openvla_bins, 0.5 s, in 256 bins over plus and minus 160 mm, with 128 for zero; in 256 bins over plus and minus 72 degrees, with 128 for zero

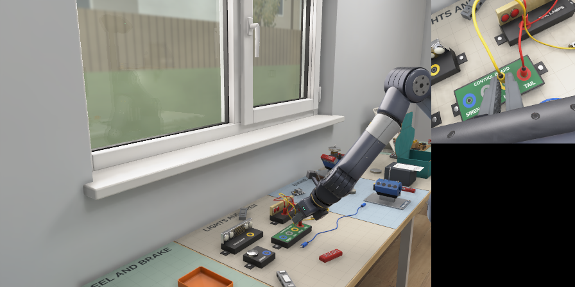R 269 246 1176, -36 61 71, 81 -18 56, 9. Base. Camera 1327, -2 -98 -22

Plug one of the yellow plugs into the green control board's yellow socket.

128 132 129 128 130 129 1 128 128 128
